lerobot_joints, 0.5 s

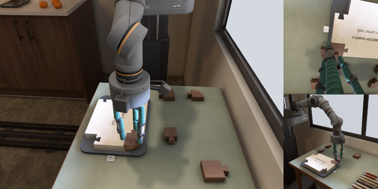R joints 10 0 70 64 -14 54 25, 682 -112 100, 0 0 -100, -76 -65 0, 45. Torso joints 869. Base. Camera 1110 -109 567, -80 5 -60, 7 100 -1
{"j1.pos": 10.3, "j2.pos": 0.1, "j3.pos": 70.0, "j4.pos": 63.9, "j5.pos": -13.9, "j6.pos": 53.7, "j7.pos": 25.0, "grip.pos": 35, "t1.pos": 868.6, "forward.pos": 0.0, "left.pos": 0.0, "turn_left.pos": 0.0}

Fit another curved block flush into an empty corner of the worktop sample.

{"j1.pos": 9.7, "j2.pos": 11.5, "j3.pos": 69.8, "j4.pos": 64.6, "j5.pos": -14.0, "j6.pos": 53.5, "j7.pos": 68.1, "grip.pos": 28, "t1.pos": 868.6, "forward.pos": 0.0, "left.pos": 0.0, "turn_left.pos": 0.0}
